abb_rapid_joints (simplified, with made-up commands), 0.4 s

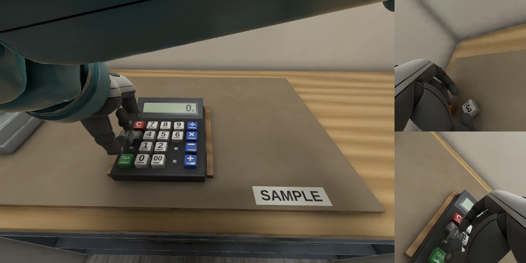R joints 149 -14 -85 97 89 -89 103, 404 162 934, 0 0 -100, 98 17 0, 7, tips 18 30 107, 18 61 108, 6 45 63. L joints 139 81 -100 97 61 -95 70, 550 565 894, 0 0 -100, -50 -87 0, 22, tips 17 -21 106, 17 -72 108, 7 -44 74. Torso joints 85. Base. Head 11 47. Camera 258 16 1131, 67 13 -73, 19 -98 0
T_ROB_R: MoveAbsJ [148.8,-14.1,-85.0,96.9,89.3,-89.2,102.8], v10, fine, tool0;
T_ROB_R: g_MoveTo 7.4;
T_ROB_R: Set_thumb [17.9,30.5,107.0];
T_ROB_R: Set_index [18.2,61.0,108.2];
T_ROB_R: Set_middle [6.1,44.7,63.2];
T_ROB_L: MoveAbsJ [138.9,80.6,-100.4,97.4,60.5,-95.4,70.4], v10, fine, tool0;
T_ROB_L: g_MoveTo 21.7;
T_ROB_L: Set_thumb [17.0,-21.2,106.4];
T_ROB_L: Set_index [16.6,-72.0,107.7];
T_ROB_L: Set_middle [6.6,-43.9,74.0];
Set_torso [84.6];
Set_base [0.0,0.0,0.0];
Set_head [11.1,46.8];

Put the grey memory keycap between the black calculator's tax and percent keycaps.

T_ROB_R: MoveAbsJ [148.2,-13.8,-87.1,99.1,88.0,-86.4,104.2], v40, fine, tool0;
T_ROB_R: g_MoveTo 0.0;
T_ROB_R: Set_thumb [17.5,33.0,105.1];
T_ROB_R: Set_index [19.1,55.4,105.6];
T_ROB_R: Set_middle [6.1,44.7,63.1];
T_ROB_L: MoveAbsJ [138.8,80.6,-100.4,97.3,60.5,-95.2,70.5], v10, fine, tool0;
T_ROB_L: Set_thumb [16.2,-21.6,107.1];
T_ROB_L: Set_index [16.1,-72.7,108.4];
T_ROB_L: Set_middle [6.6,-43.9,73.3];
Set_base [-0.1,0.2,0.0];
